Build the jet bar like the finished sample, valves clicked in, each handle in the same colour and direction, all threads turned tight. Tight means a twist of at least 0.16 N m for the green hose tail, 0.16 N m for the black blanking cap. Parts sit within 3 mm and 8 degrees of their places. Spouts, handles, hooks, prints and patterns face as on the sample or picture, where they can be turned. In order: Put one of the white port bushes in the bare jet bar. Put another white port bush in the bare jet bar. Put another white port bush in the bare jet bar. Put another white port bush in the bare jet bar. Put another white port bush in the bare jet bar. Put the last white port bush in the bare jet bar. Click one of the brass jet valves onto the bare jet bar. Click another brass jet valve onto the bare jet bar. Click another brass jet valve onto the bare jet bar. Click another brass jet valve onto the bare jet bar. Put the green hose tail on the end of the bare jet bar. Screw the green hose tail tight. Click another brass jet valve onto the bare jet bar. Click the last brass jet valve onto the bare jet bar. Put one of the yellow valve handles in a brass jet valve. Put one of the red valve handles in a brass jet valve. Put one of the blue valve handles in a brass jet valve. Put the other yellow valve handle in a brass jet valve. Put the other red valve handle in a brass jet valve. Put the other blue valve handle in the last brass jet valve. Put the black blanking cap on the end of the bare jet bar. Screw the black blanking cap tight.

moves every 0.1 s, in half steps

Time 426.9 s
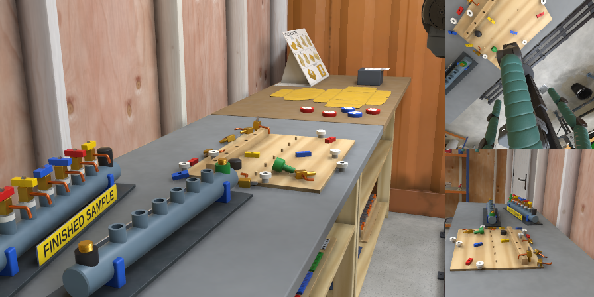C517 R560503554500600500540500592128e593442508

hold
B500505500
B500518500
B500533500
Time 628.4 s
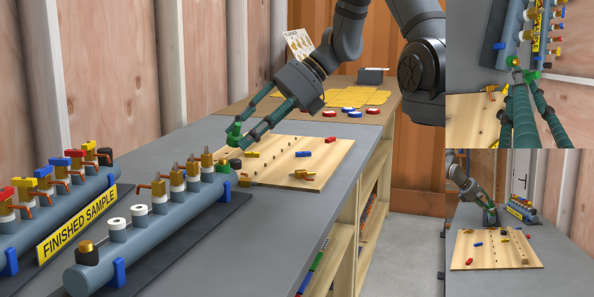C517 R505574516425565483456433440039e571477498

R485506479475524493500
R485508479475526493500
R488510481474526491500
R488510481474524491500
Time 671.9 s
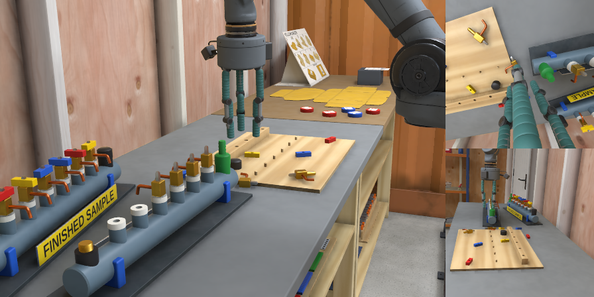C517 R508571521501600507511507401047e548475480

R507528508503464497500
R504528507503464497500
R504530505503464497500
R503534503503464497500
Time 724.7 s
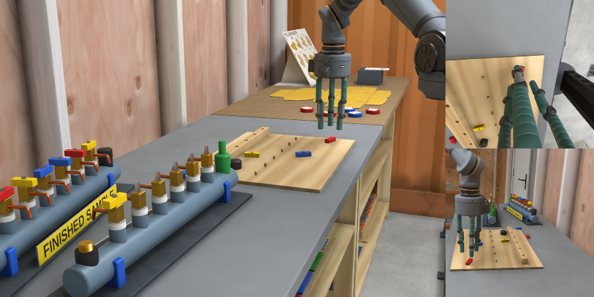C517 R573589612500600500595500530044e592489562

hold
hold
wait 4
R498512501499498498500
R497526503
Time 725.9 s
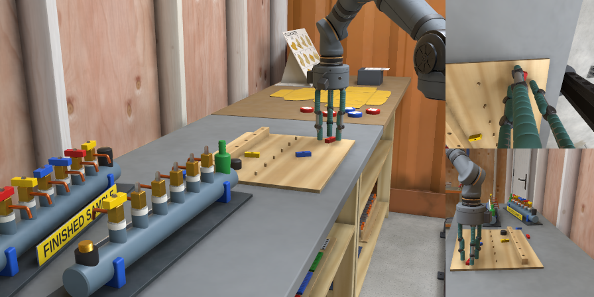C517 R573598612501600500595499531044e590494565

R498512501
R500504500
hold
R500500500500500500460
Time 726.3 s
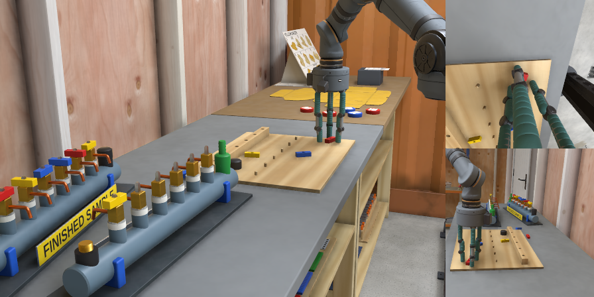C517 R573599612501600500595500531044e590494565

R500500500500498500460
R500500500500498500460
R500500500500500500463
hold
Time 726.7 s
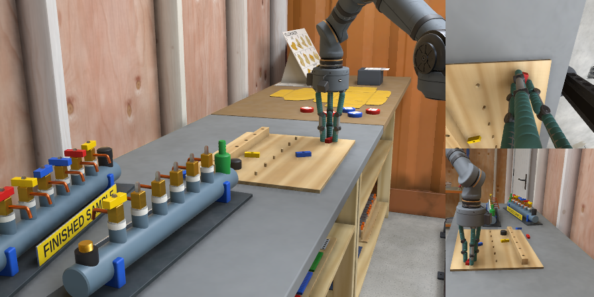C517 R573599612501600500595500531023e590494565

hold
hold
hold
hold
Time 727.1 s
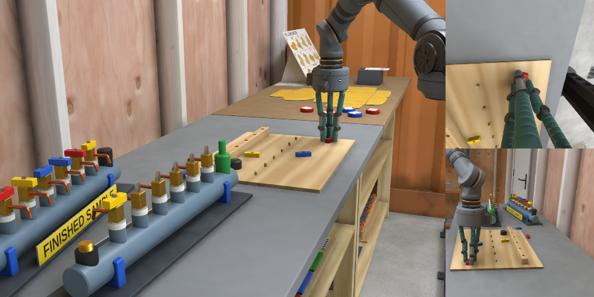C517 R573599612501600500595499531022e590494565

hold
R497476497
R490454488500498500500
R470452459500496500500
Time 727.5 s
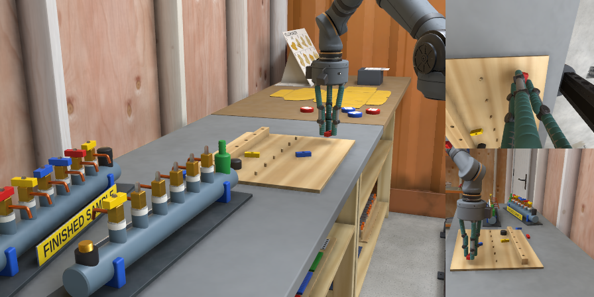C517 R571592610500600500595500532022e590491563

R450462428500496500500
R438468415499494498500
R437470413497494499500
R440470414497494499500
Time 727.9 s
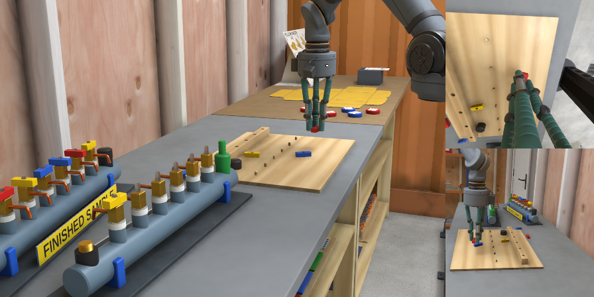C517 R558585592500600501593499536022e583481549

R440472414498494501500
R439472412498494501500
R437472413497494499500
R438472415497494499500
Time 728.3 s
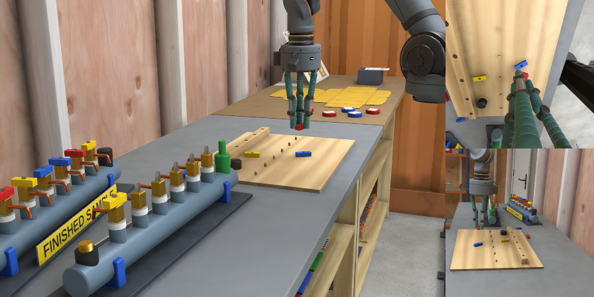C517 R544579572501600500591499541022e576474535

R438474415500494500500
R439474412500494500500
R439472412498494501500
R438472415498494501500
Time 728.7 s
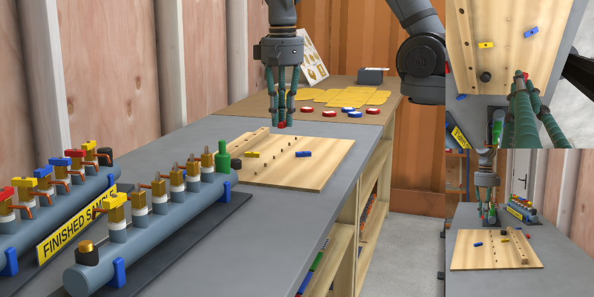C517 R531573553500600500589499545022e571470521

R438474415498494501500
R437474413
R437474413500494500500
R438472415500494500500
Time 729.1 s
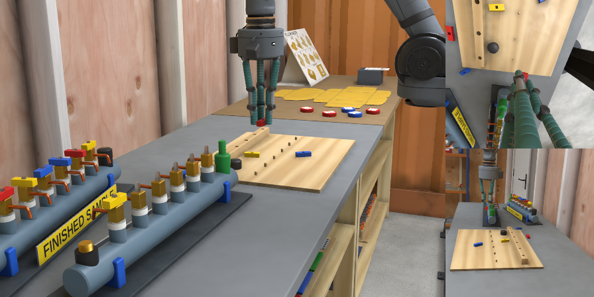C517 R517567534501600501587499548022e565469509

R440472414498494501500
R440476414498494501500
R437480413500494500500
R435484411500494500500
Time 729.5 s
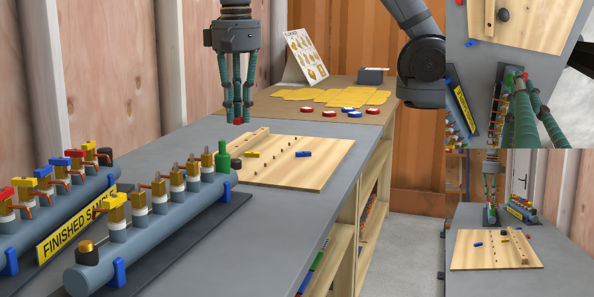C517 R504561514501600500585499552022e558470499

R435490411498494501500
R437504413498494501500
R441516418501494502500
R454518435501494502500
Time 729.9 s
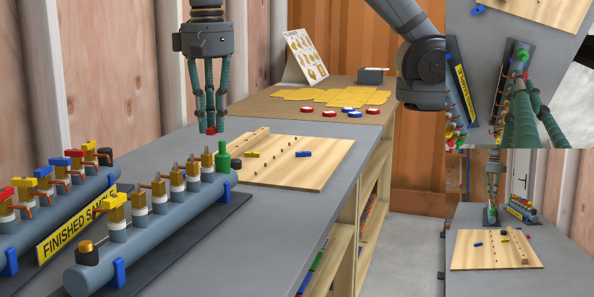C517 R490563495501600500583499556022e548475489

R470514457
R486508481
R494504495
hold
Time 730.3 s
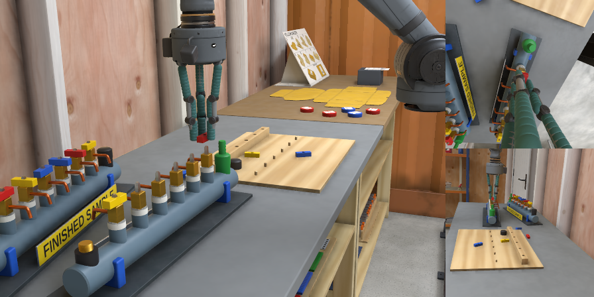C517 R487565491500600500582500557022e544477486

R500500500
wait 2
R503504501
R504510499501502497500
R504514499
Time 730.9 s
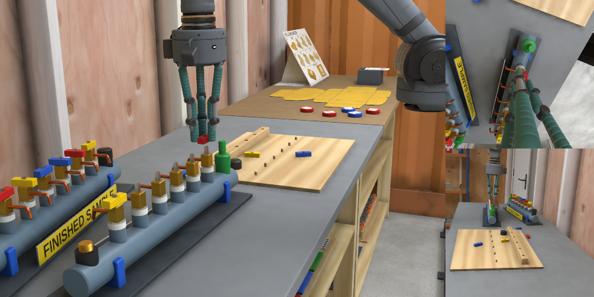C517 R488565491501600500583499556022e544477486

R500516500
R500516500
R500514500
R500510500
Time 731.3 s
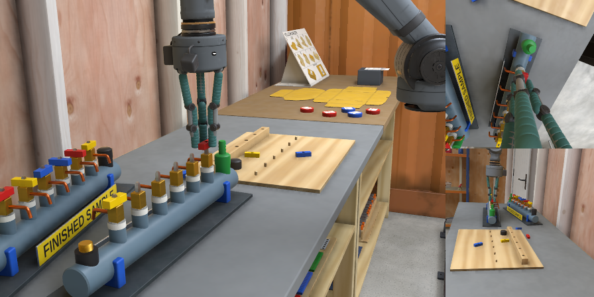C517 R488568491501600501583499556022e543478486

hold
hold
R500516500
R500522500
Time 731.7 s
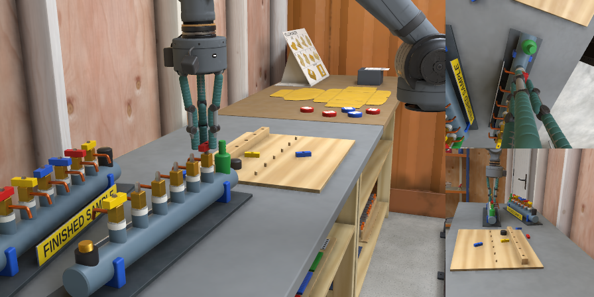C517 R488569491501600501583499556022e543478486

R500524500
R500524500
R500522500
R500524500
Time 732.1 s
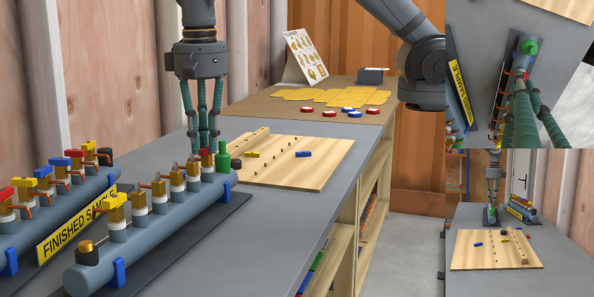C517 R488571491501600500583499556022e543479486

R500526500
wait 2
R500518500
R500510500
R500504500
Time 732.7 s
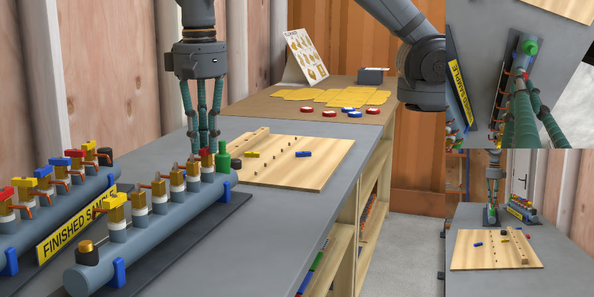C517 R488571492501600500583499556022e543479486

R500498500
hold
hold
hold
hold
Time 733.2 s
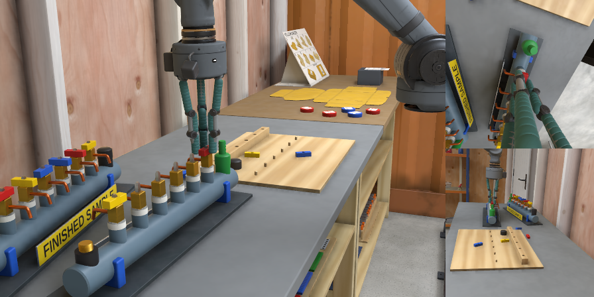C517 R488571492501600501583498556022e543479486

R500498500500500500511
hold
hold
hold
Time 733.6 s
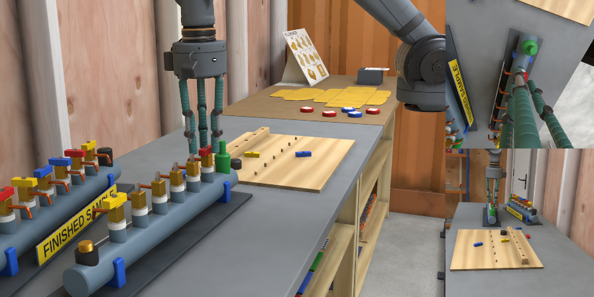C517 R488571492501600501583499556033e543478486

hold
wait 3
R503478503500504500500
R510458512500508500511
R530454541500516500500
